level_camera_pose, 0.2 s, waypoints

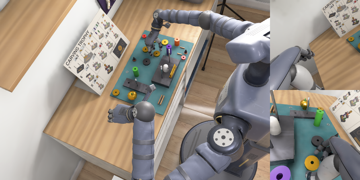R -40 1284 913, 23 92 -32, -82 0 -58, 32, tips 15 15 124, 15 79 125, 6 43 74, -10 40 66, -21 39 60. L -161 953 362, 0 100 0, 91 0 -42, 96, tips 15 12 123, 21 -106 124, 4 -106 125, -13 -107 122, -28 -104 102. Base. Camera 2114, -12 88 45, 99 13 0
R490821478523592468418500442032t500500500i500500500m500500500r500500500l500500500 L460738340500600500591500458096t500500500i500500500m500500500r500500500l500500500 B500500500

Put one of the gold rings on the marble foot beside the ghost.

R490823478523592468418500442025t499504500i500496500
